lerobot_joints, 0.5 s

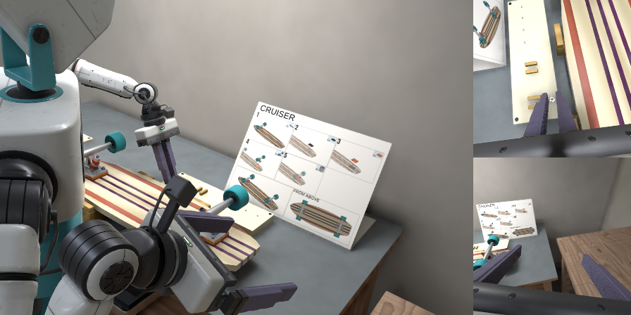R joints -7 46 64 141 -84 90 10, 365 -339 333, 81 41 -43, 36 -91 -19, 128. L joints 100 94 -115 115 -82 57 -39, 386 379 58, 24 -33 -91, -81 -59 0, 17. Torso joints 392. Base. Camera 151 -827 748, 30 84 -44, 95 -30 8
{"right_j1.pos": -7.5, "right_j2.pos": 45.8, "right_j3.pos": 64.1, "right_j4.pos": 141.3, "right_j5.pos": -83.6, "right_j6.pos": 90.1, "right_j7.pos": 10.3, "right_grip.pos": 100, "left_j1.pos": 99.7, "left_j2.pos": 94.2, "left_j3.pos": -114.9, "left_j4.pos": 114.7, "left_j5.pos": -82.0, "left_j6.pos": 57.1, "left_j7.pos": -38.7, "left_grip.pos": 13, "t1.pos": 391.7, "forward.pos": 0.0, "left.pos": 0.0, "turn_left.pos": 0.0}

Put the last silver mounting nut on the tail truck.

{"right_j1.pos": -7.5, "right_j2.pos": 45.8, "right_j3.pos": 64.1, "right_j4.pos": 141.4, "right_j5.pos": -83.5, "right_j6.pos": 90.2, "right_j7.pos": 10.3, "right_grip.pos": 100, "left_j1.pos": 99.9, "left_j2.pos": 80.4, "left_j3.pos": -112.5, "left_j4.pos": 114.4, "left_j5.pos": -92.9, "left_j6.pos": 74.5, "left_j7.pos": -21.4, "left_grip.pos": 13, "t1.pos": 391.7, "forward.pos": -0.1, "left.pos": 0.0, "turn_left.pos": 0.0}
